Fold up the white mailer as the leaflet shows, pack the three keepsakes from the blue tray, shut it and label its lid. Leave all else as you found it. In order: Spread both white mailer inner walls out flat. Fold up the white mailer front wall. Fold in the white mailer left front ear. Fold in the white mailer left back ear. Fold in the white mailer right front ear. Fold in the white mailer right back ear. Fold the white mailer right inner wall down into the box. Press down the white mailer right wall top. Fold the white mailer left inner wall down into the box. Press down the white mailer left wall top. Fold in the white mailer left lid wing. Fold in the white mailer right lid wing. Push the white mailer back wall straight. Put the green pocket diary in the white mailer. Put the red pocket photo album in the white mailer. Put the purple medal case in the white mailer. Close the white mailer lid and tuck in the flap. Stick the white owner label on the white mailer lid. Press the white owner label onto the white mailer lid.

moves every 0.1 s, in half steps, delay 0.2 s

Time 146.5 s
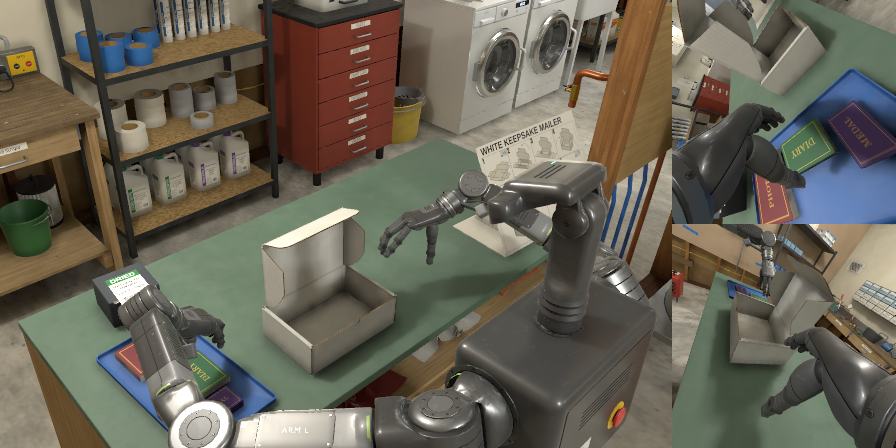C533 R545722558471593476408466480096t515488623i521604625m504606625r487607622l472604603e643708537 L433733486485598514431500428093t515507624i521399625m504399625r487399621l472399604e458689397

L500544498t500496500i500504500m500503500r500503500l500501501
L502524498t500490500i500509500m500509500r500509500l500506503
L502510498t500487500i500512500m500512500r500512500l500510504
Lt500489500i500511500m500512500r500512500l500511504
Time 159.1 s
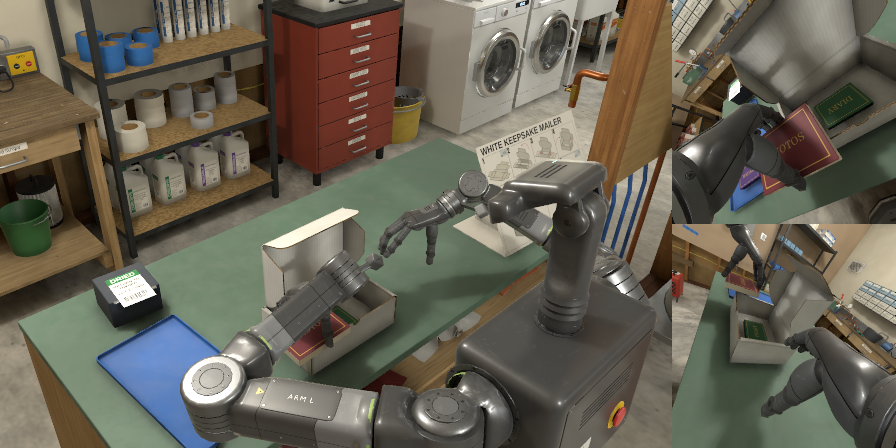C533 R545722558471593476408466480096t515488623i521604625m504606625r487607622l472604603e642708537 L493720496500600500567500426095t515510624i521400625m504399625r488399622l473406607e459682411

L522504625e557500596
L483504608e540500559
L468502573e523500531
L473500533e508498510
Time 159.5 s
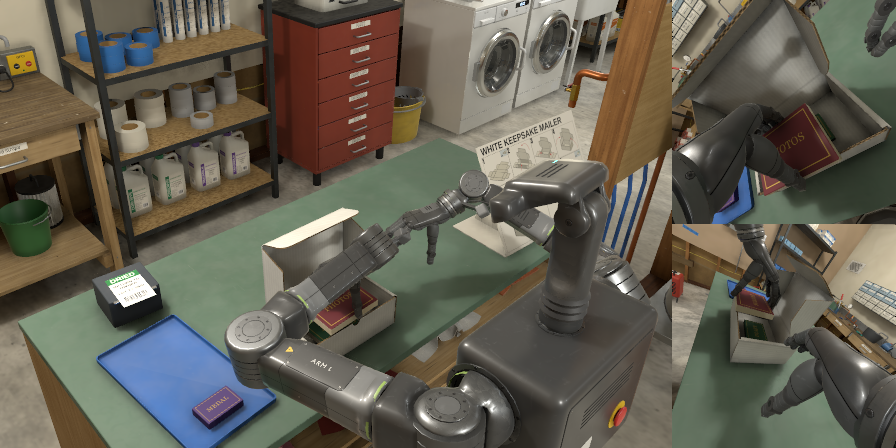C533 R546722558471593476408466480096t515488623i521604625m504606625r487607622l472604603e643708537 L505721519500600499567499426095t515510624i521400625m504399625r488399622l473406607e471682437

hold
hold
hold
L498498498t500470504i499521502r500505501
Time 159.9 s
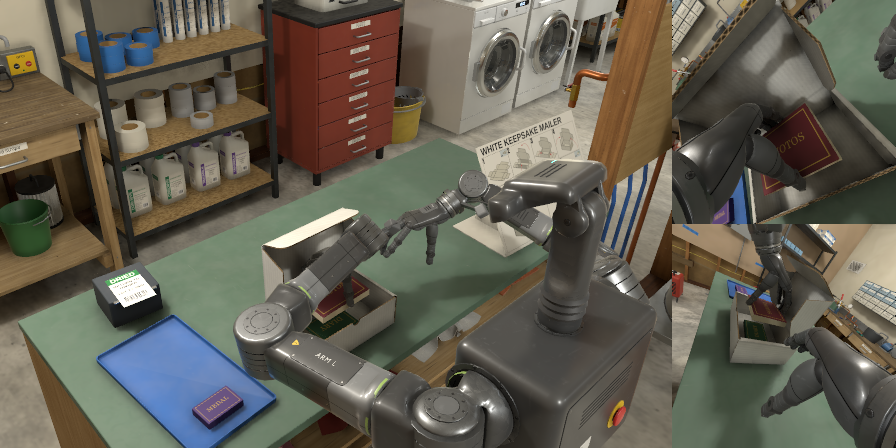C533 R545722558471593476408466480096t515488623i521604625m504606625r487607622l472604603e642708537 L501722526500600499567500426095t515510624i521400625m504399625r488399622l473406607e474681441

L498514498
L500534498
L500560498
L500574498
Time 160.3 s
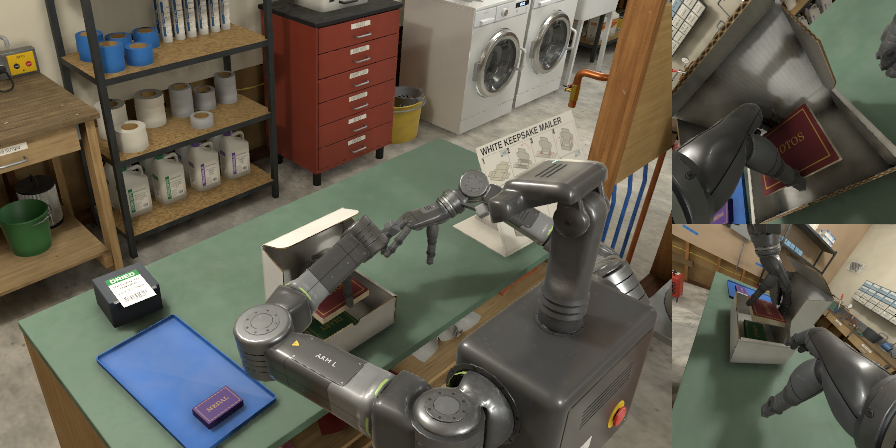C533 R545722558471593476408466480096t515488623i521604625m504606625r487607622l472604603e643708537 L501724526500600500567500426095t515510624i521400625m504399625r487399622l473406607e474682441

L500576496
L500564496
L500542498e504518498
L500524498
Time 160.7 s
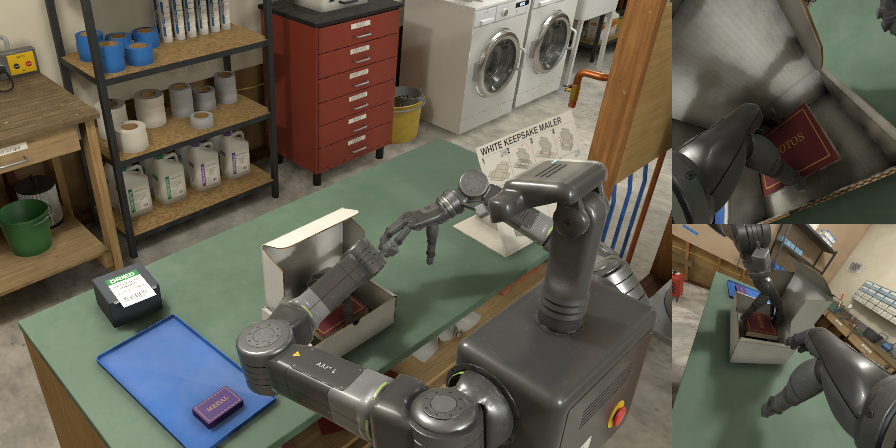C533 R545722558471593476408466480096t515488623i521604625m504606625r487607622l472604603e643708537 L501737526500600499567500426095t515510624i521400625m504399625r487399622l473406607e475689440

L500510498
L500508496t500478504i500516502m500505501r500503501
Lt500492502i500505501m500502500r500501500l500499500
L500508496t501500500i500499500m500499500r500499500
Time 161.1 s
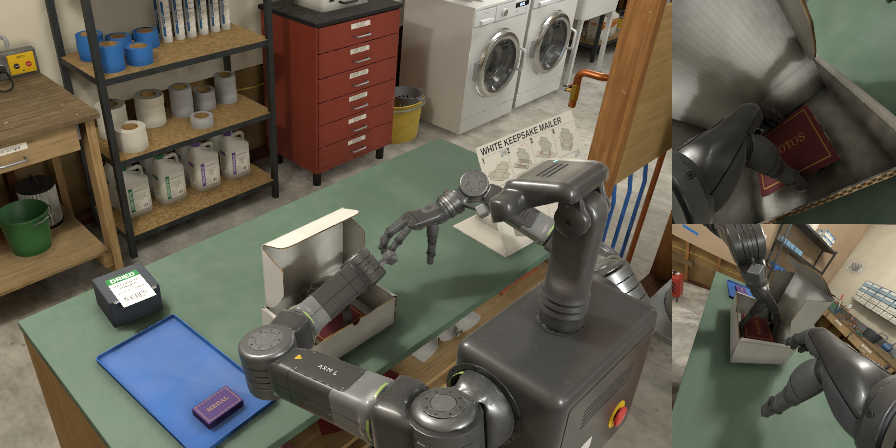C533 R546722558471593476408466480096t515488623i521604625m504606625r487607622l472604603e643708536 L501741526500600500567500426095t515510624i521401625m504399625r487400622l473406607e476692440

Lt500501500i500498500m500498500r500498500
Li500498500m500498500r500498500l500498499
Lt500501500i500499500m500497500r500497500l500497499
Lt500503498i500495499m500495499r500494499l500494497
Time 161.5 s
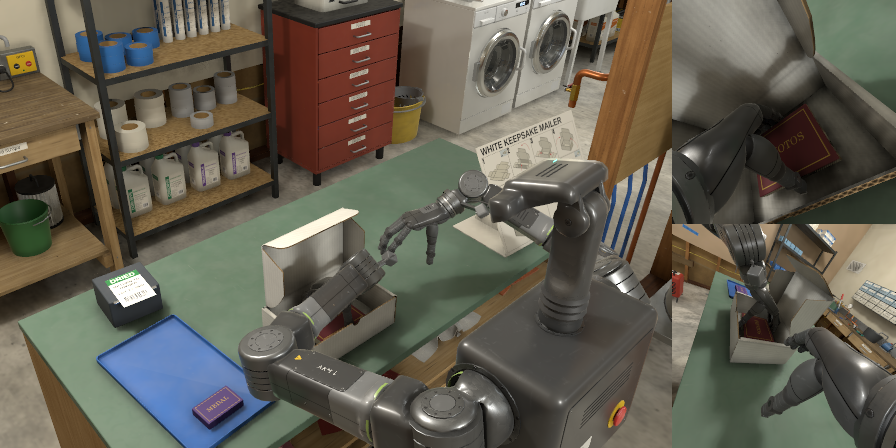C533 R545722558471593476408466480096t515488623i521604625m504606625r487607622l472604603e642708537 L501743526500600499567500426096t516514623i521398625m504398625r487398622l473405607e476692440

Lt500507497i500492497m500493498r500493498l500492496
Lt500504498l499491494
Lt499500500i500498499l499492495
Li500498499
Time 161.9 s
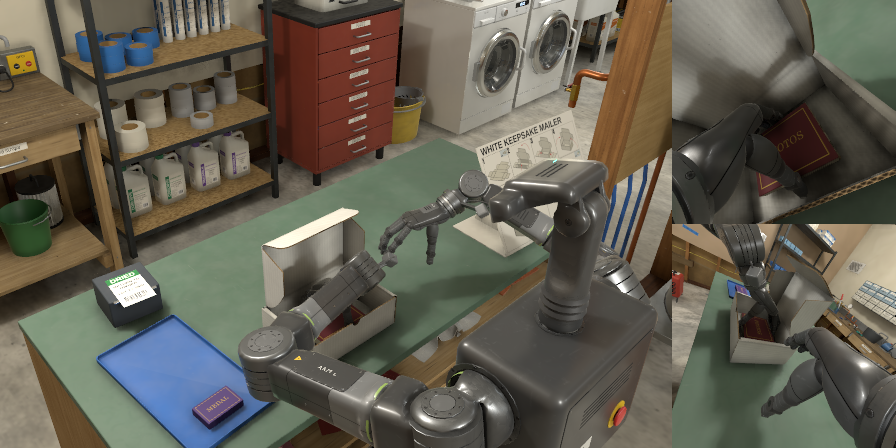C533 R545722558471593476408466480096t515488623i521604625m504606625r487607622l472604603e642708536 L501743526500600500567500426096t516518620i521392623m504391624r487391620l473398604e476692440

Ll500498498
Lt500498500l499498498
hold
Ll499498499
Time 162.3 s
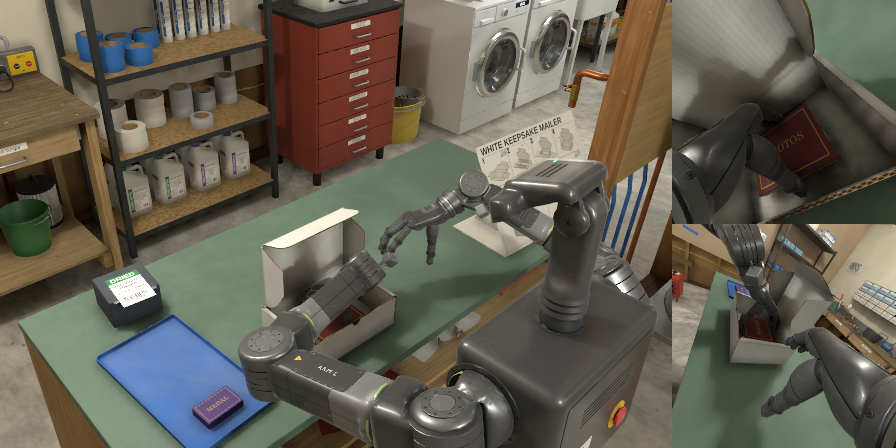C533 R545722558471593476408466480096t515488623i521604625m504606625r487607622l472604603e642708536 L501743526500600500567500426096t515517621i521393624m504390623r487390620l473395602e476692440

Li500497498
Ll500497498
Ll500497498
hold
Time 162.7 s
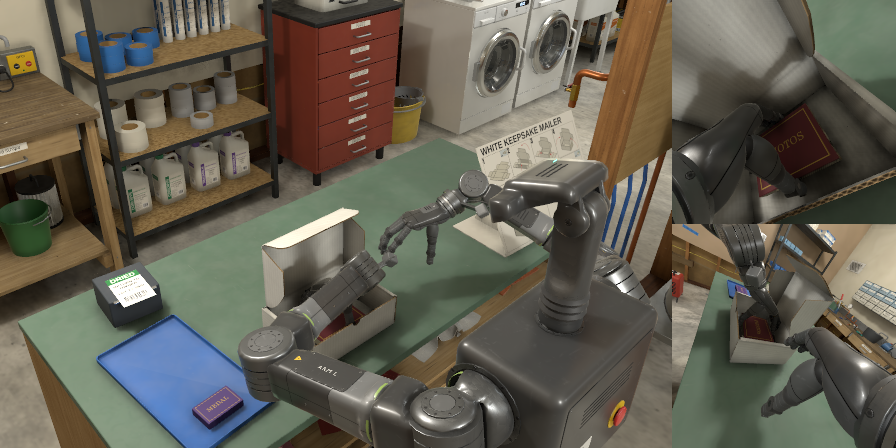C533 R545722558471593476408466480096t515488623i521604625m504606625r487607622l472604603e642708536 L501743526500600500567500426096t515515621i521394624m504390623r487390620l472394601e476692440

hold
L500470498t500496502i500507501m500506502r500506502l500507504
L502438496t500491504i500512502m500511502r500511502l500512507
L510398484t500490503i501505501m500512501r500511501
L519384463t500491502i501493498m500511500r500511500e484438496
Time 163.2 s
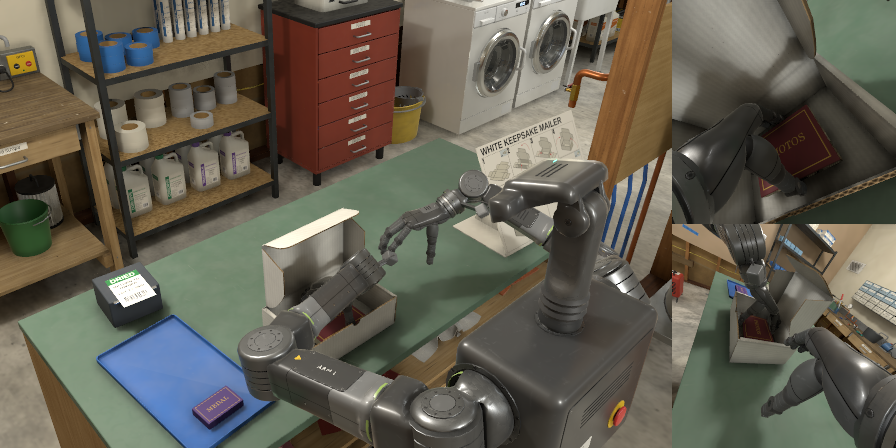C533 R545722558471593476408466480096t515488623i521604625m504606625r487607622l472604603e642708536 L501740526500600500567500426096t515514622i520400626m504393625r487393621l472396602e475692440

L532404425t500494500m500505500r500505500l500503501
L531442389t500495500m500505501r500505500l500504502
L492478372t500496500m500504501r500504500l500502501
L442488372m500501500r500501500l500499500
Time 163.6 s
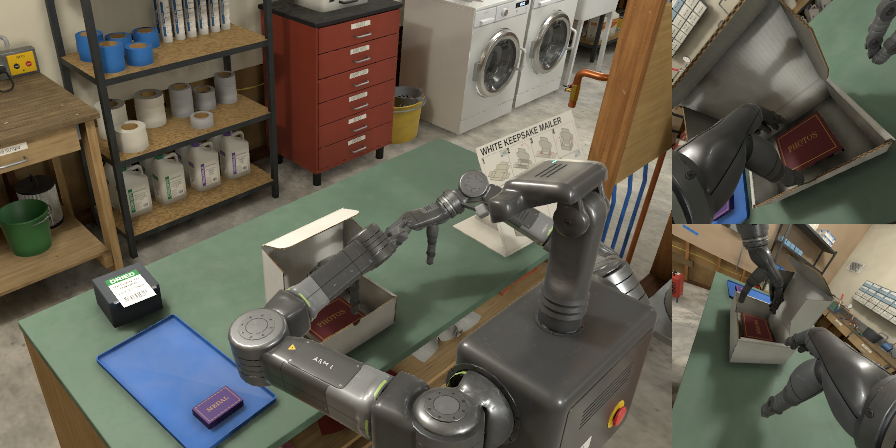C533 R546722558471592476408466480096t515488623i521604625m504606625r487607622l472604603e643708537 L505722518500600500567500426085t515503624i521400626m504405625r487405622l472405607e472682438

L403496381t500493501i500501501m500501500l500499500e438498360
L391496389t500499500i500499500r500501500l500501500e448492348
L387496395t500499500i500504500m500501500e463492345
L385500399i500509499e479496345
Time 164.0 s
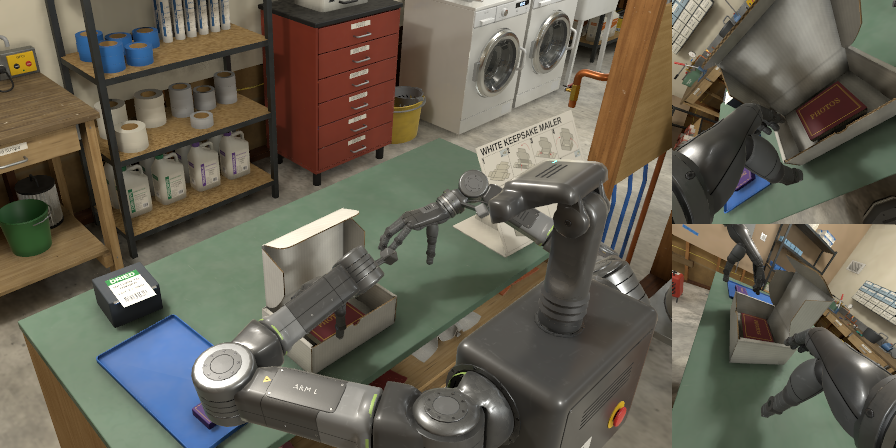C533 R545722558471593476408466480096t515488623i521604625m504606625r487607622l472604603e642708537 L497720497500600500567501426080t515498625i521399626m504408626r487407622l472405607e462682419

L381512408500498500500t500492500i500503500m500503499e492500350
L374524420500494500500t500500499i500498500m500501500
L372540432500492500500i500502500
L374548442500490500500m500499500
